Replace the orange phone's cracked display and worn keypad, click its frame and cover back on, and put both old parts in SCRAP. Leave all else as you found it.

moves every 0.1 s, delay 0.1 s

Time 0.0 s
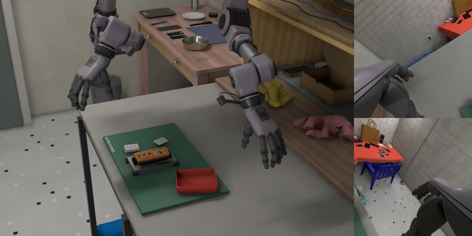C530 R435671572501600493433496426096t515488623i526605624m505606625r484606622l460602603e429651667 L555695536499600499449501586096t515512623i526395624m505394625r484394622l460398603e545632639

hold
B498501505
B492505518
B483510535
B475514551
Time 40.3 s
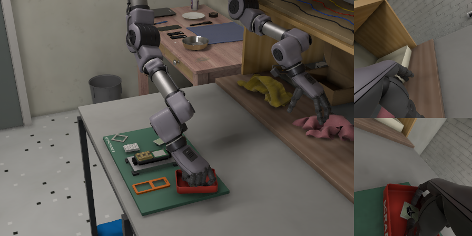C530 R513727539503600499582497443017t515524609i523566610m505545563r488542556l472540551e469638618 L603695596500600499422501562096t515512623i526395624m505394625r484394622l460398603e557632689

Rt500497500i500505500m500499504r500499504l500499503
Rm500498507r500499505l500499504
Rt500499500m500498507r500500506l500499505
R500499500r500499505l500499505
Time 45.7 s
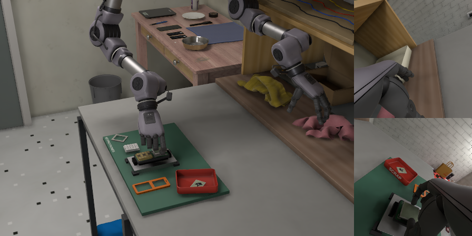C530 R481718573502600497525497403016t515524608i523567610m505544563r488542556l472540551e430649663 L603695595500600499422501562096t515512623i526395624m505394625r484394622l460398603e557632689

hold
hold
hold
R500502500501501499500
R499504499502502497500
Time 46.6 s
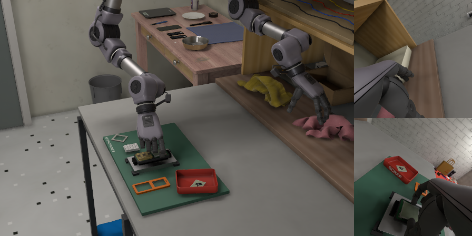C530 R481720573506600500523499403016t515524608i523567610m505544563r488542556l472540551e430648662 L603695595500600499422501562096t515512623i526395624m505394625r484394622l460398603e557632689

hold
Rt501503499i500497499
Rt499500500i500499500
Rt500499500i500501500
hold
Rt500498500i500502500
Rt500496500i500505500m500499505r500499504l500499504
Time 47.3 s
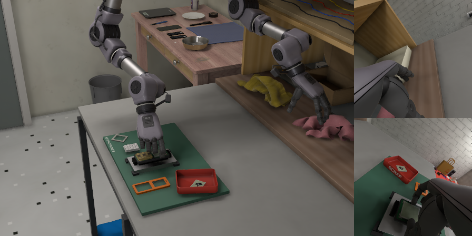C530 R481720573505600500523499403018t515523608i523568610m505544563r488542556l472540551e430648662 L603695596500600499422501562096t515512623i526395624m505394625r484394622l460398603e557632689

Rt500498500m500499507r500499505
Rt501499500m500499507r500499505l500499505
R500495500m500500506r500499505l500499504
R499486500r500499505l500499503
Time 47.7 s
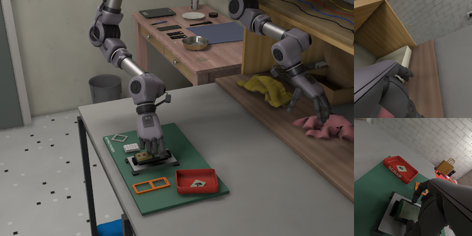C530 R481719573505600500523499403022t515521608i523572610m505543572r489540564l473538558e430648662 L603695596500600499422501562096t515512623i526395624m505394625r484394622l460398603e557632689

R489481496499499501500l500500502
R474482490498498503500l500500501
R469493488498498503500m500500501l500500501
R477509491498499502500
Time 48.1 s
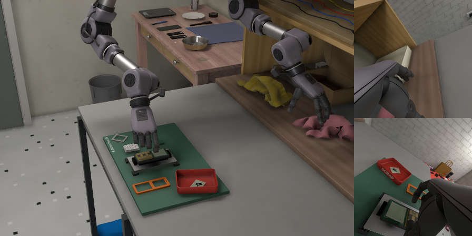C530 R471714569502600498525497403022t516521608i523572610m505543574r489540566l473538559e420644659 L603695595500600498422501562096t515512623i526395624m505394625r484394622l460398603e557632689

R488518496
R496515499
R499509499
hold
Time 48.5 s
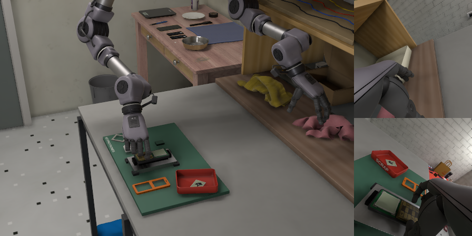C530 R469719568502600497525497403022t516521608i523572610m505543574r489540566l473538560e421644658 L603695596500600499422501562096t515512623i526395624m505394625r484394622l460398603e557632689

hold
R500500500
hold
Rt500503500i500496500
Rt500505500i500495500
Ri500495500
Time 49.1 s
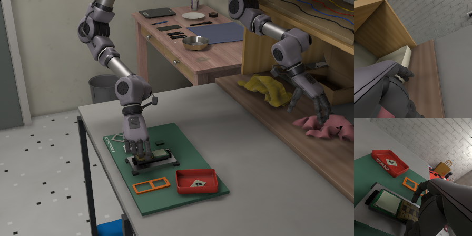C530 R469719568502600497525496403018t516523608i523569610m505543574r489540566l473538560e421644658 L603695595500600499422501562096t515512623i526395624m505394625r484394622l460398603e557632689

Ri500495500
Rt500498500i500499500
Rt500500499i500497498m500500499r500500499l500500499
Rt501502499i500496498m500500497r500500497l500500497
Rt501503499
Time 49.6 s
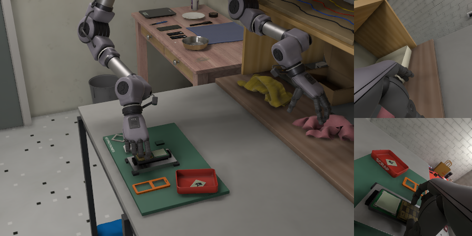C530 R469719568502600497525496403017t515523608i523567609m505543573r489540565l473538558e421644658 L603695595500600499422501562096t515512623i526395624m505394625r484394622l460398603e557632689

R500495500t501505499i500495499m500500497r500500497l500500498
R501487499500499500500t500506499i499493498m500500497r500500497l500500498
R509483494500496500500t500506498m500500497l500500498
R522483484500490500500t501507498m500500497r500500497l500500498
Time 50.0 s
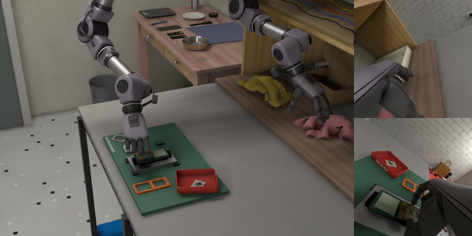C530 R470716568502600497526496404016t515523609i523566610m505543569r489540561l473538556e419643657 L603695596500600499422501562096t515512623i526395624m505394625r484394622l460398603e557632689

R533487476500484500500
R538494472500482500500m500500497r500501497l500501498
R540499472500481500500
R542499471500480500500m500500497r500501498l500501498
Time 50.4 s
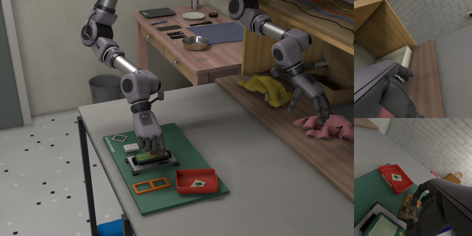C530 R487712556503600498551497414016t515524609i523566610m505543566r488541558l473539553e431646646 L603696596500600499422501562096t515512623i526395624m505394625r484394622l460398603e557632689

R541499471499481500500
R540499471499481500500
R540502471500481500500m500501499r500502499l500501499
R539505471500481500500
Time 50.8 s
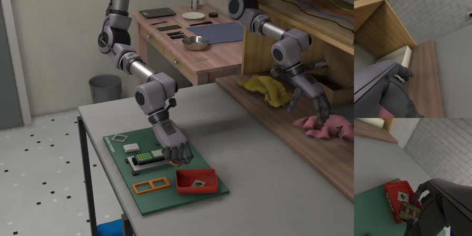C530 R502712546503600498570496429016t515524609i523566610m505543564r488541557l473539552e449646631 L603696596500600499422501562096t515512623i526395624m505394625r484394622l460398603e557632689

R530511479500485500500
R516515489499492501500
R504515497
hold
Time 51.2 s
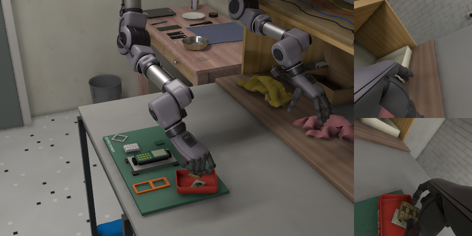C530 R513718539503600498582497443017t515524609i523566610m505544563r488543556l472540551e463641622 L603695596500600499422501562096t515512623i526395624m505394625r484394622l460398603e557632689

hold
R499500500500500500500
hold
R500500500
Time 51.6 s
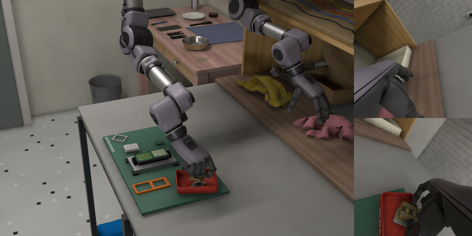C530 R513718539503600498582496443017t515524609i523566610m505544563r488543556l472540551e463641622 L603695596500600499422501562096t515512623i526395624m505394625r484394622l460398603e557632689

R499502500
R497508500
R496512500
R497513500
R499512500
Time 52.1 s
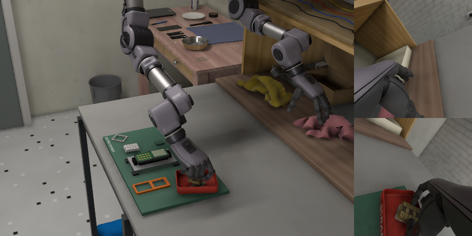C530 R512723539503600498582497443017t515524609i523566610m505544563r488543556l472540551e464640620 L603695596500600499422501562096t515512623i526395624m505394625r484394622l460398603e557632689

R501509500
R500506500
hold
hold
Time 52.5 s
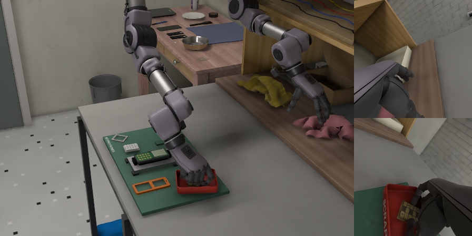C530 R512725539503600498582496443017t515524609i523567610m505544563r488543556l472540551e466639619 L603695596500600499422501562096t515512623i526395624m505394625r484394622l460398603e557632689

hold
Rt501505498i500494497
Rt500502499i500498499
Rt500499500i500501500
hold
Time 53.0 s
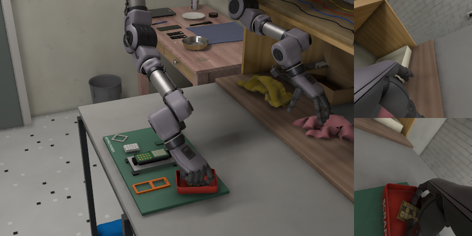C530 R512725539503600498582496443017t515524609i523567610m505544563r488543556l472540551e466639619 L603695596500600499422501562096t515512623i526395624m505394625r484394622l460398603e557632689

Rt500498500i500501500
Rt500497500i500505500m500499504r500498504l500499503
Rm500499507r500497506l500499504
Rt500499500m500499507r500497507l500499505
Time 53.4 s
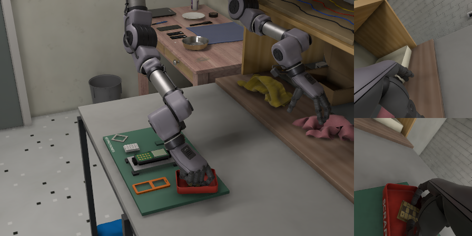C530 R512725539503600498582496443022t515520609i523571610m505543567r488541559l473539554e466639619 L603695596500600499422501562096t515512623i526395624m505394625r484394622l460398603e557632689

R500499500m500500506r500499506l500499505
R500490500i500500499m500500504
R498480502l500499502
R489471510500504500500r500500501
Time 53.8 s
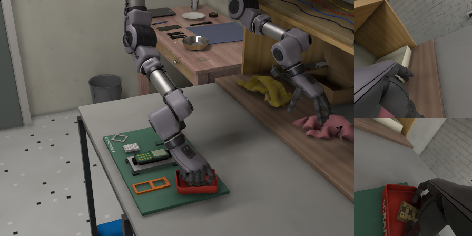C530 R512722539503600498582496443022t515520609i523572610m505543573r489540565l473538558e463641621 L603695595500600499422501562096t515512623i526395624m505394625r484394622l460398603e557632689

R479469519500509500500m500501501l500500501
R470480530500513500500
R465492535500515499500
R462499539501517499500
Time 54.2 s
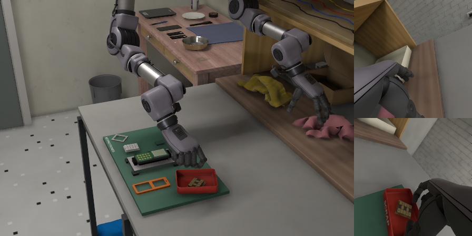C530 R502712548502600497573496431022t515520609i523572609m505544574r489540566l473538559e442647637 L603695595500600499422501562096t515512623i526395624m505394625r484394622l460398603e557632689

R461500539501517500500
R462500538500517500500
R460501539500517500500
R460502539500517500500
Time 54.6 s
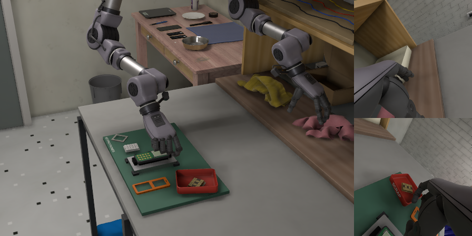C530 R483711566502600497551496414022t515520609i523572609m505544574r489540566l473538559e424645653 L603695596500600499422501562096t515512623i526395624m505394625r484394622l460398603e557632689

R460501539500517500500
R461501538500517500500
R461503538500517500500
R464511536500516500500
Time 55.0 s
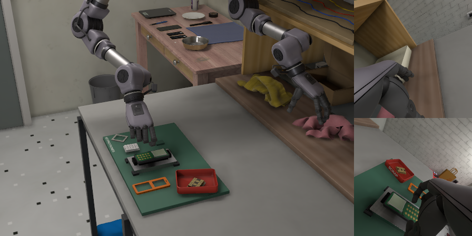C530 R468711579501600496531496405022t515520609i523572609m505544574r489540566l473538559e410638667 L603695596500600499422501562096t515512623i526395624m505394625r484394622l460398603e557632689

R468519532500514500500
R480524521501509500500
R492523508
R499514501500501500500
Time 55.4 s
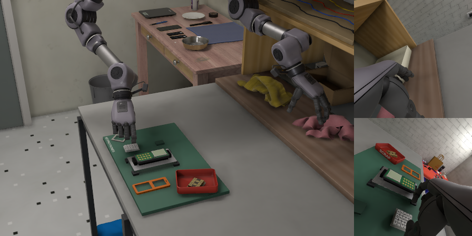C530 R456719590501600497515497401022t515520609i523572609m505544574r489540566l473538559e409637675 L603696596500600499422501562096t515512623i526395624m505394625r484394622l460398603e557632689

hold
hold
hold
R500504500500498500500
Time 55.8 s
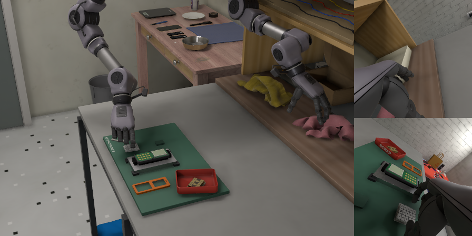C530 R456722590501600496514496401022t515520609i523572609m505544574r489540566l473538559e409637675 L603695595500600499422501562096t515512623i526395624m505394625r484394622l460398603e557632689

R500507500500496500500
R500509499
R500508499
R501505500500499500500
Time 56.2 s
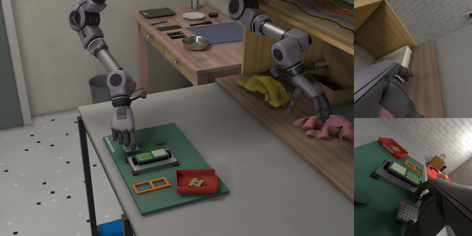C530 R456725590501600497517496402022t515520609i523572609m505544574r489540566l473538559e411638674 L603695595500600499422501562096t515512623i526395624m505394625r484394622l460398603e557632689

R500502501
hold
hold
R500500500t500502500i500498500
Rt500505500i499495500
